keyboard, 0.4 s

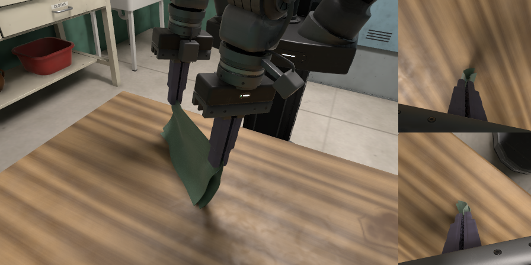R -39 326 555, -12 99 -6, 91 14 40, 3. L 46 326 362, -12 99 -6, -91 -13 -40, 3. Camera 1174, 3 60 80, 100 -4 0

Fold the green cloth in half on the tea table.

R> d52 f47 w22 i2 l3 z2 L> d52 f46 w23 i2 l4 z3
